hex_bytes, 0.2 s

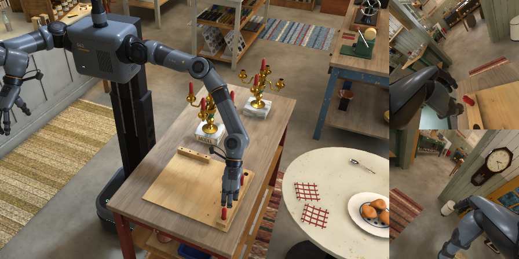R -648 782 1004, 0 100 0, -36 0 -93, 96, tips 17 -13 122, 29 106 123, 6 107 125, -18 107 121. L 123 1059 879, -1 100 1, 10 -1 99, 38, tips 17 -19 124, 26 -74 125, 6 -74 125, -13 -40 66. Base. Camera 1205, 0 63 78, 100 0 0

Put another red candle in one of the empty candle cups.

80080080080080080000080080080080080080080080080080080080081F7CA89280080080099C800800800800800800800800800800800800800800800
